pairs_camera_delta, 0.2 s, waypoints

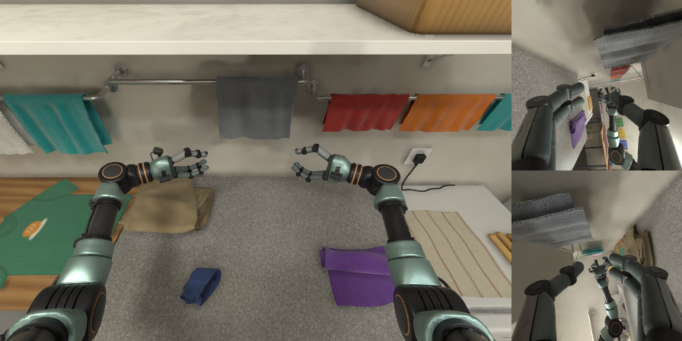R 133 -33 703, -90 -26 34, -2 82 57, 36, tips 0 -27 146, 12 26 146, -12 26 146. L -164 -32 704, 90 -23 37, 19 -56 -81, 36, tips 0 27 145, 12 -26 147, -12 -26 147. Base. Head 0 43. Camera 883, 0 -73 -68

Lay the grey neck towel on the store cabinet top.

R: position x=+0 y=-5 z=+1 rotation rx=-6.1 ry=-1.3 rz=+3.6 thumb thumb_x=+0 thumb_y=+0 thumb_z=+0 index index_x=+0 index_y=+0 index_z=+0 middle middle_x=+0 middle_y=+0 middle_z=+0 | L: position x=+2 y=-5 z=+1 rotation rx=-8.1 ry=+2.0 rz=-5.0 grip=+1 thumb thumb_x=+0 thumb_y=+0 thumb_z=+0 index index_x=+0 index_y=-1 index_z=+0 middle middle_x=+0 middle_y=+0 middle_z=+0 | base forward=+0 left=+0 turn_left=+0.0 | head pan=+0.0 tilt=+0.7
